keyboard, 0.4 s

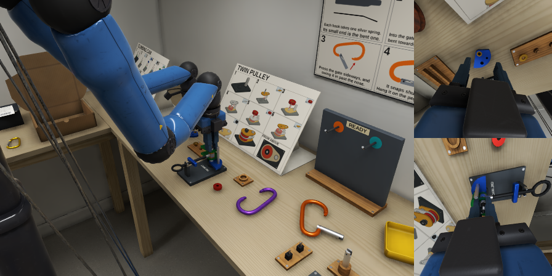R -8 562 932, 0 100 1, -83 1 -55, 14. L -87 598 1177, 0 100 0, -8 0 -100, 54. Base. Camera 652, -2 49 87, 100 4 0

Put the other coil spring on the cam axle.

R> w1 z10 L> f7
